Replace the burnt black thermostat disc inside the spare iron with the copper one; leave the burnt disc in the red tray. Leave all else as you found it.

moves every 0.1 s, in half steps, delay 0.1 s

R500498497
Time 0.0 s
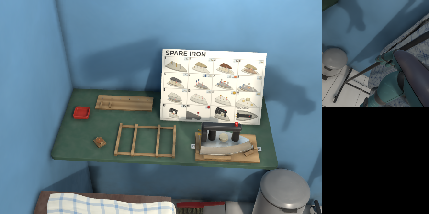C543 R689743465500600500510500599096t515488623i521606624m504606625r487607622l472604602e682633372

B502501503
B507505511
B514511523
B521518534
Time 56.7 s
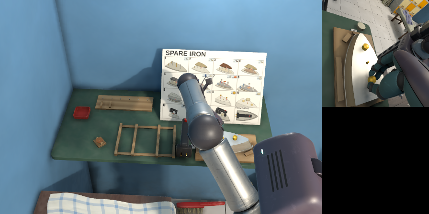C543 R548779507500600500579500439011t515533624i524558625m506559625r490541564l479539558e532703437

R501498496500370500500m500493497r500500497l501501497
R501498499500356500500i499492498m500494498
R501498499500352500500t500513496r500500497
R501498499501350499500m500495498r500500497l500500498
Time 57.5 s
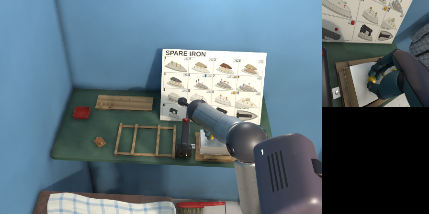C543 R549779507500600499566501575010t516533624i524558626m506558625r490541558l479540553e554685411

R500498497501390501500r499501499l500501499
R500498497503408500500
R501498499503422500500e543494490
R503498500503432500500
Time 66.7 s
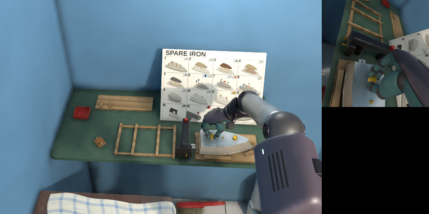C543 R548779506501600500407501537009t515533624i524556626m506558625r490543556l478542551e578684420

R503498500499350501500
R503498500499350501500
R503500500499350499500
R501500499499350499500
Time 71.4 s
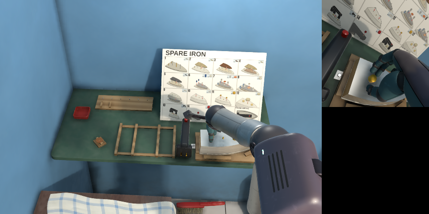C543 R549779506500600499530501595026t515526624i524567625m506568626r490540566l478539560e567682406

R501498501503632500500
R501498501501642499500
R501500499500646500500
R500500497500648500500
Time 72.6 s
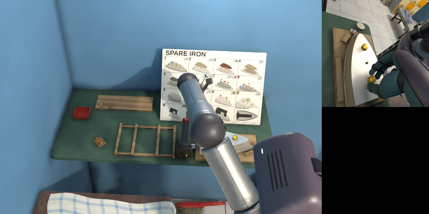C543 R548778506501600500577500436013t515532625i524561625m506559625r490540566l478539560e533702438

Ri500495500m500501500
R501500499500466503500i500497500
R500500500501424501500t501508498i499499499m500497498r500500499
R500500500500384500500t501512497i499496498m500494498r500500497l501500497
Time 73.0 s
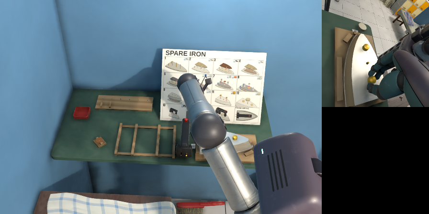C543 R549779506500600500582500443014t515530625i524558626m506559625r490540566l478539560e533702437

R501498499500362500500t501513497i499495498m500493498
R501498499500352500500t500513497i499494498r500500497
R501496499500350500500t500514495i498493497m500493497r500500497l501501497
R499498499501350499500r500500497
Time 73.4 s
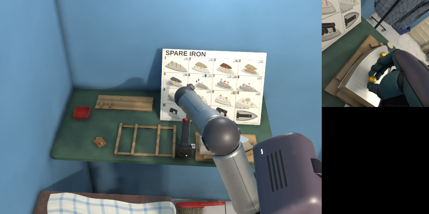C543 R549779507499600499597501524010t516533625i524557625m506557625r490540562l479539556e544690420

R500498497501350499500t500514495i499494498r500500497
R500496497501358499500r500500497l500500498
R500496497501370501500
R500498497501382501500t499514496r500501497l500500498
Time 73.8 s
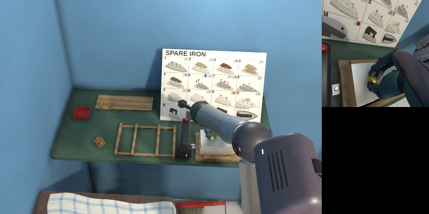C543 R549779506500600499558501582009t516533624i524558625m506557625r490540559l479540554e557684411

R500498497501400501500
R501496499503416500500
R501496499503428500500t499512496m499492496r499501499l500501499e538498494
R503496500501434501500
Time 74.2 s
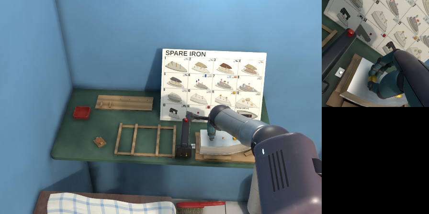C543 R549779506501600499506501600009t516534624i524558625m507558625r490541557l479540552e568682406

R503496500501436501500
R503496500501434501500r500501499l500501499
R503496500501434501500e522500520
R503496500501434501500
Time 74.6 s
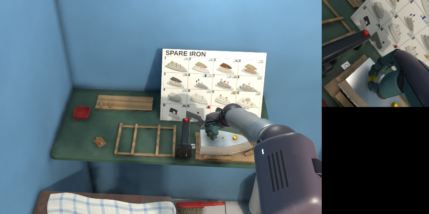C543 R549779506501600499470501595009t515534624i524558625m506558625r490542556l478541551e572682406

R503496500500432503500
R501496501500416503500e528508549
R501496501500396503500
R501496501499378504500
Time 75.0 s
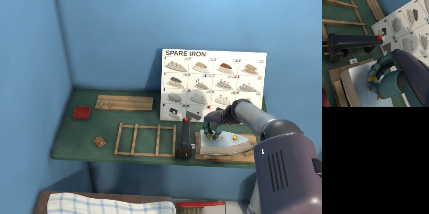C543 R549779506502600500434501575009t515534624i524558625m506558625r490542556l478542551e575682411

R500496500499364504500
R500498500497356503500
R500498500499352501500
R500498500499352501500
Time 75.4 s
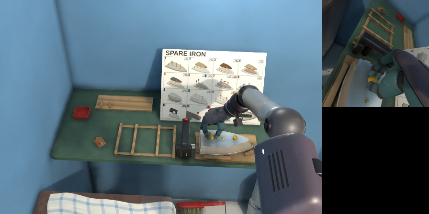C543 R548779506501600500401501510009t515533624i524557625m506557625r490542556l478542551e581686426

R501496499497352503500
R501496499496350502500
R501498499497350500500
R501498499497374500500t499507498i499497499m500497499
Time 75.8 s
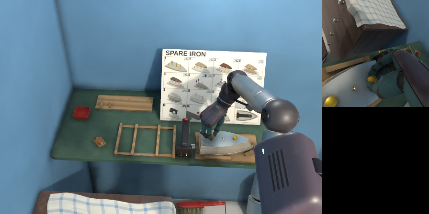C543 R549779506500600501426501433009t516533624i524557625m506557625r490542556l478542551e584695445

R501496499497418500500t500499500i500499500m500499500
Rt500498500i500502500m500502500
R501498499499486499500t500496500i500504500m500504500
Rt499493500i500509500m500509500r500499502l500499501
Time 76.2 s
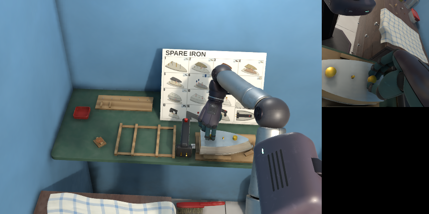C543 R549779507500600500463500407014t516531624i524560625m506559625r490542556l478542551e581701454

Ri500509500m500510500r500497503l501497503
Rt499497500i500506500m500506500r500499506l501498505
Rr500499504
R500498497500502500500t500501500m501500500r500500503l500500502
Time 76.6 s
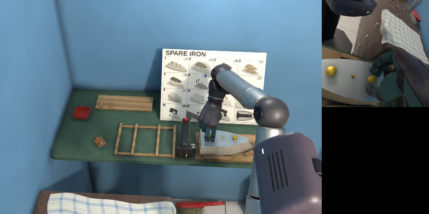C543 R549779507500600500464500407027t515525624i524568625m506568625r490540560l479539555e581702454

R499498499500514500500r500500502l500500503
R500498500500534500500r500500502
R501498499500570500500r500500502l500500503
R501498499500606500500r500500502
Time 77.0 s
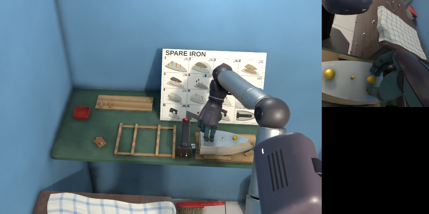C543 R548779507500600500454500411027t515526624i524568625m507568625r490540563l478539558e581701453

R503498497500630500500r500500502
R501496499501642501500r500500502l501500501
R501498499501646501500
R501498499501648501500
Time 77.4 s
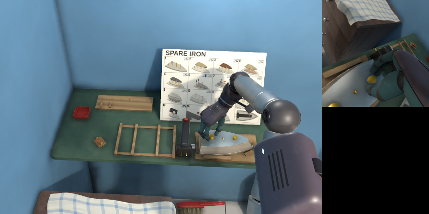C543 R548779507501600500408500462027t515526624i524568625m507568625r490540566l479539559e584694443

R501498499501648501500
R503498497501646501500
R503498497501638501500
R503498497503628500500
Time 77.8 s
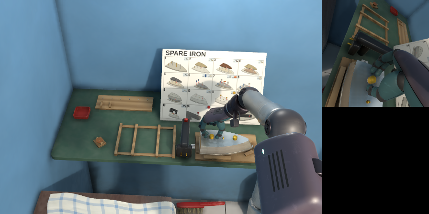C543 R548779506500600499413501550027t515526624i524568625m507568625r490540566l479539560e579684420

R501498499503612500500
R501496499503594500500
R500496500503578500500e475494456
R500496500503568500500
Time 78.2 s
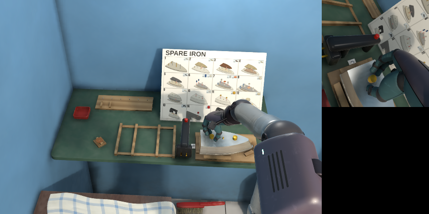C543 R549779506501600499455501589027t515526624i524568625m507568625r490540566l479539560e574682409

R497498500501564501500
R497498500501564501500e479500484
R499498499501564501500
R500498500501566501500
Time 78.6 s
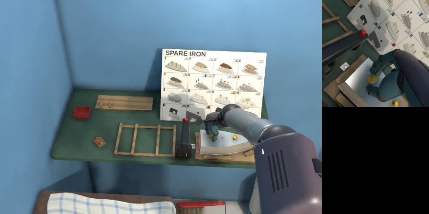C543 R549779506500600499488501599027t515526624i524568625m507568625r490540566l479539560e571682405

R500498500500566500500e470502500
R500498503501574499500
R500498503501590499500
R500498503501608499500
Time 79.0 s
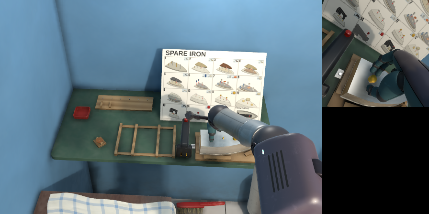C543 R548779506500600499528501596027t515526624i524568625m507568625r490540566l479539560e566682406

R501496501503626500500
R501498501501636499500
R501498499501644499500
R501500499500646500500
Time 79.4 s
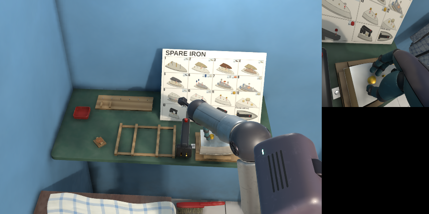C543 R549778507500600500585500553027t515526624i524568625m507568625r490540566l479539560e551686415

R500502497500648500500
R500502497499648501500t500505500i500495500m500495500
R497504497499646501500
R499502499499638501500i499495500m500495500
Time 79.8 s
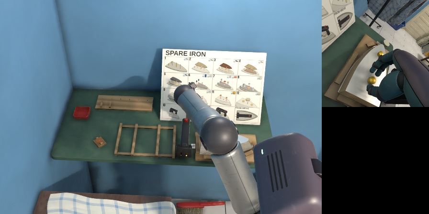C543 R549778507501600501599500484022t515528624i524566625m507566625r490540566l479539560e539694425

R499502499497600503500t500504500i499495500m500495500
R500502500t500504500i500495500m500495500
R501502499497520503500t500504500i500495500m500495500
R501502499499502501500t500499500i500494500m499500500
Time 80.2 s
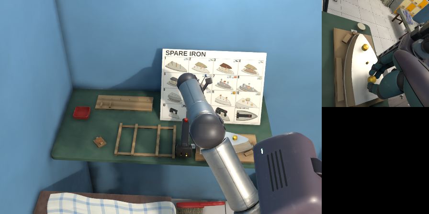C543 R548778507501600500577500436013t515532625i524560626m507560626r490540566l479539560e533702437

Rt501504499i500498499m499498499
R500502500499488501500t501510497i499497498m499496498r500500498l500500498
R500500500499450501500t501512496i499497498m500495498r500500497
R501498499500406500500t501511497l501500497
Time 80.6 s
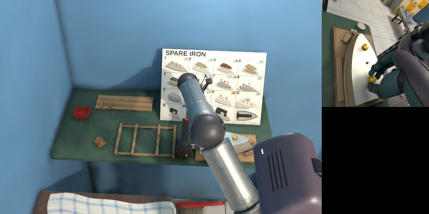C543 R548779507500600500579500439011t515533624i524559625m506559625r490540565l479539559e533703438

R503498497500372500500i499495498r500500497
R503498497500358500500m500495498r500500497l501501497
R501498499500354500500t500511497i499494498
R501498499500352500500t500513496m500495498r500500497l500500498
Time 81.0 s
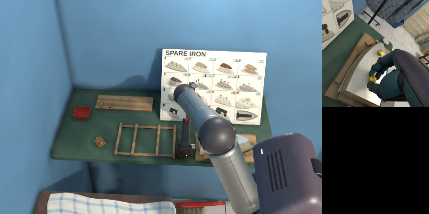C543 R549779506500600499599500512010t516533624i524558625m506558625r490540561l479540555e541692422

R500498500501350499500t500515495i499494498r500500497l500500498
R501498499503352500500l500500498
R501498499503362500500r500501498l500501498
R501498499501374501500l500501498
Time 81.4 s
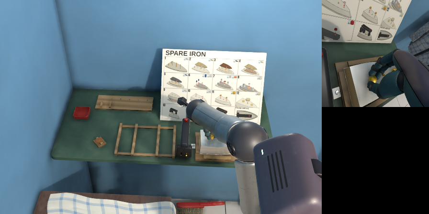C543 R548779506500600499566501575009t516534624i524558625m506558625r491540558l479540553e554685412

R501498499501390501500
R501496499501406501500t499513496m500494497r499501499l500501499
R501496501503422500500e542496489
R501496501503430500500
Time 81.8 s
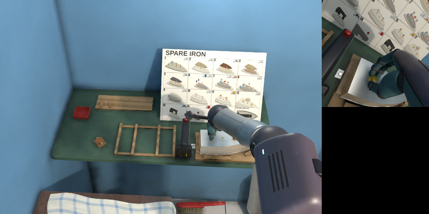C543 R548779506500600498512502599009t516535624i524558625m506559625r490541557l478541551e567682406

R503496500503434500500i498493498r500501499
R503496500501434499500e522500509
R503498500501434499500
R501498501500432500500
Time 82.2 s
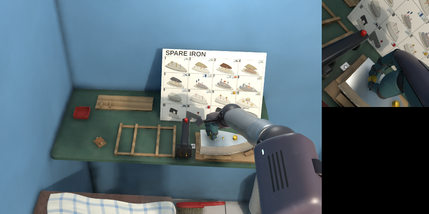C543 R548779506501600499475501597009t515534624i524558625m506559625r490542556l478542551e571682406

R501498501501432501500e523502531
R501498501501424501500
R501498501501406501500
R501498501501388501500
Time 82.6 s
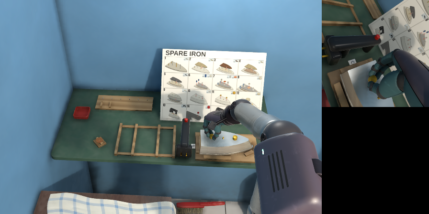C543 R548779506501600499439501580009t515534624i524558625m506559625r490542556l478542551e575682410

R501498501500370503500
R501498501500360503500
R500498500499354501500
R501498499499350501500
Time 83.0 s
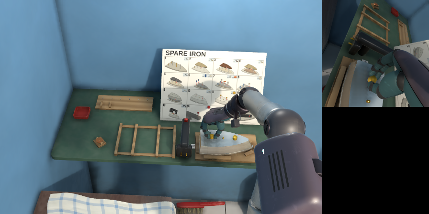C543 R548779506501600500402501521010t515533624i523558625m506558625r490542556l478542551e580685424

R501498499499350501500
R501500499499350499500
R501500499499350499500
R501498499499358499500t499511497i499496499m500496499r500501500
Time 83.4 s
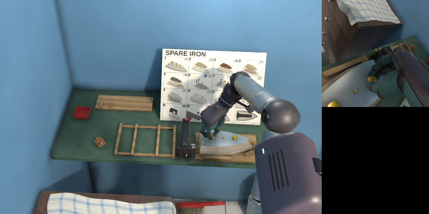C543 R549779506500600501419500442010t515533624i523558625m506558625r490542556l478542551e583694443

R500498500499396499500t500504499i500499500m500499500
R501498499499438499500t500499500i500501500m500501500r500499500
Rt500496500i500503500m500503500r500499500
Rt499495500i500504500m500505500
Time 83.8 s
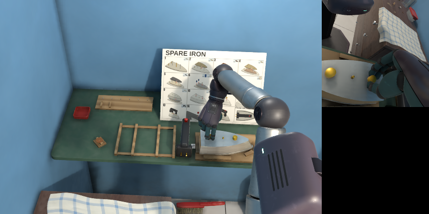C543 R549778507499600500463500407013t516532625i524560626m506560625r490542556l478542551e580701454

Rt499493500i500508500m500508500r500499502l500499501
R500500497500500497500t499496500r500499506l500498505
Ri500504500m500503500l500499504
Rl500499503
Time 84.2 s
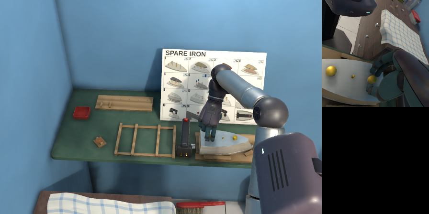C543 R549778507500600500464500407026t515526624i524567626m506567625r490541560l478540554e580701454

Rr500500502l500500502
R501498499500508500500r500500502
R501498499500522500500r500500502l501500502
R503498500500550500500r500500502
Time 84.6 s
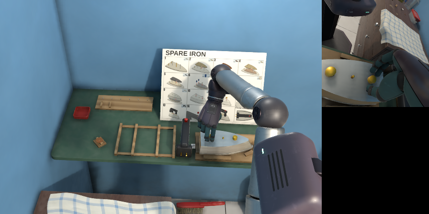C543 R548779507500600500462500408026t515526624i524567626m506567625r490541563l478540557e580701454

R501498499500586500500r500500502l500500502
R501498499500616500500l500500502
R501498499501634501500
R501498499501642501500
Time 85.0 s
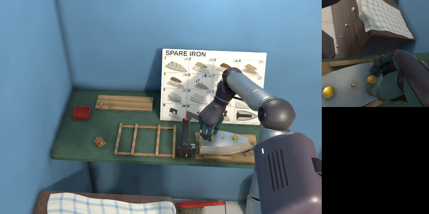C543 R548779507501600500424500435026t515526624i524567626m506567625r490541566l478540559e582697449

R501498499501644501500
R501498499501644501500
R503498497501642501500
R504498498501640501500
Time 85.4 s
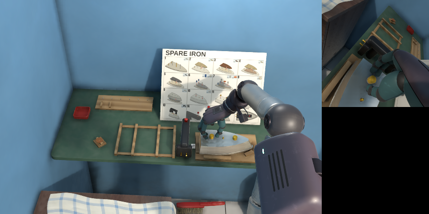C543 R548779507500600500400500509026t515526624i524567626m506567625r490541566l478540559e582688432

R504498498503636500500
R503498497503626500500
R501496499503606500500
R501496499503586500500
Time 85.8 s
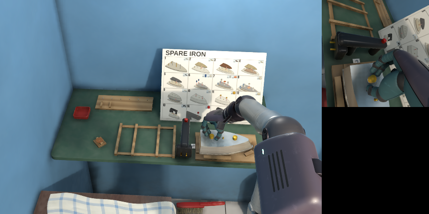C543 R549779506501600499433501574026t515526624i524567626m506567625r490541566l478540559e577683415

R500496500503572500500e477496460
R499498499501568501500
R496498499501566501500
R497498500501566501500e479500484
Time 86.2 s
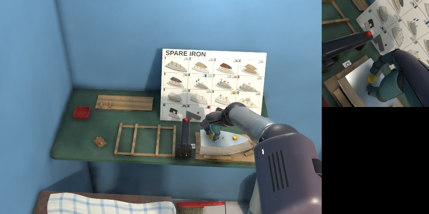C543 R549779506501600499469501595026t515526624i524567626m506567625r490541566l478540559e573682407

R499498501501564501500
R500498500501566501500
R500498500500574500500
R501496501501584499500
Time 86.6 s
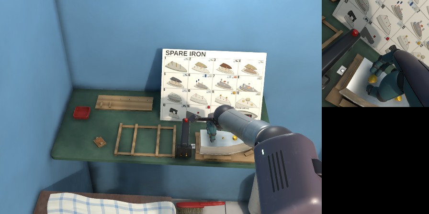C543 R548779506500600499505501600026t515526624i524567626m506567625r490541566l478540559e570682405

R503496503501594499500
R502498504501610499500
R501498501503626500500
R501500501501636499500
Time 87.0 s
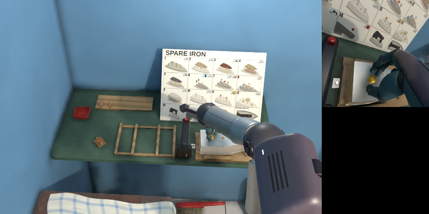C543 R549778506500600499556501583026t515526624i524567626m506567625r490541566l478540559e564683409

R500500500501640499500
R500500497500642500500
R500500497500644500500t500504500i500495500m500496500
R500502497499644501500t500505500i500494500m500495500
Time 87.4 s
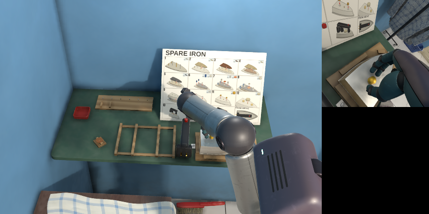C543 R549778507500600501600500510025t515527624i524567626m506566625r490541566l478540559e545691423

R501502499499640501500t500505500i500494500m500495500
R500502500499606501500t500505500i500493500m500495500
Rt500505500i500494500m500495500
Rt500499500i500493500m500495500
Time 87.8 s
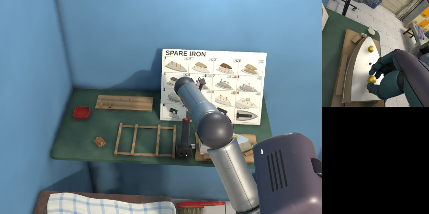C543 R549778507501600501587499452014t515531625i524559626m506561626r490541566l478540559e538698434

R501500499499504501500t501502499i499497499m500498499
R501500499499498501500t501508498i499496498m500497498r500500499l501500499
R500498500499492501500t502515496i498495497m500495497r500500497l501500497
R501498499500460500500t501512497m500496498
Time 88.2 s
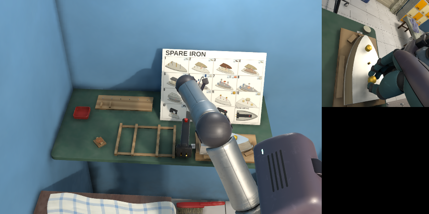C543 R549778507501600500585499447011t515532624i524557626m506559625r490541565l479540559e537700436

R501498499500418500500t501510497r500500497
R501496499500382500500t501510497i499494498m499495498r500500497l500500498
R501496499500364500500t501512496i499493498l500500498
R501496499500356500500t501514496m499494498r500500497l500500498
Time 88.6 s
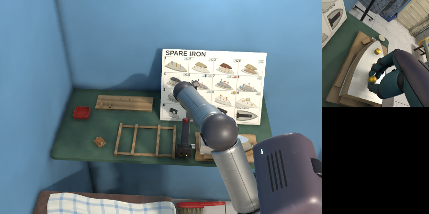C543 R549778507500600500599500489010t515533624i524558625m506559625r490540561l479540556e540695429

R501498499500354500500i499492497m500494497r500500497l500501498
R501498499500354500500l500501498
R500498497501356499500t500515495r500501497l500501498
R500496497503368500500
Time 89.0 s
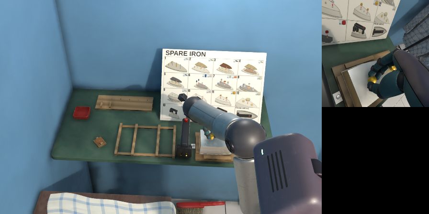C543 R549778507500600499577501564009t515533624i524556625m506558625r490540558l479541553e554686415

R500496497503382500500
R501496499501396501500i498493498r499501499l500501499
R501496499501410501500e548494479
R503498500503422500500
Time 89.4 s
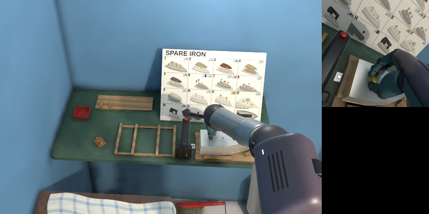C543 R548779506500600499521501598009t514534624i524557625m506559625r490542557l478541552e567682406

R504496501503430500500t502513496r500502499l500500499
R506498500501434499500e523498504
R504498501501434499500
R504498501500432500500
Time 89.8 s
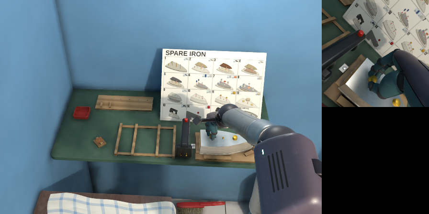C543 R548778506500600499482501598009t515534624i524557626m506559625r490543556l478542551e572682405

R503498500501428501500e526504525
R501498501501426501500
R501498501501416501500
R501498501501396501500e542512570
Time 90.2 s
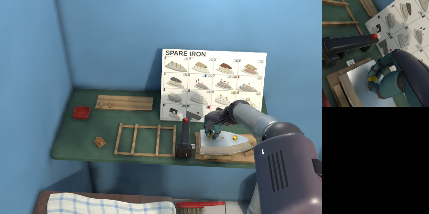C543 R548778506501600499445501584009t515534624i524557626m506559625r490544556l478542551e575682409

R501498501500376503500
R501498501500362503500
R503498500499356501500
R503500500499354501500
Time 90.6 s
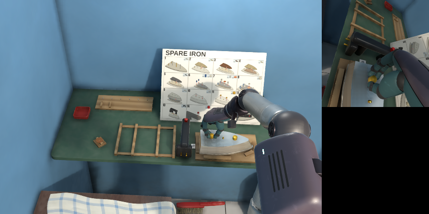C543 R548778506501600500405501531009t515534624i524557626m506559625r490544556l478542551e582685421

R503500500497354500500
R503500500497354500500
R501502499499354499500
R501502499499354499500
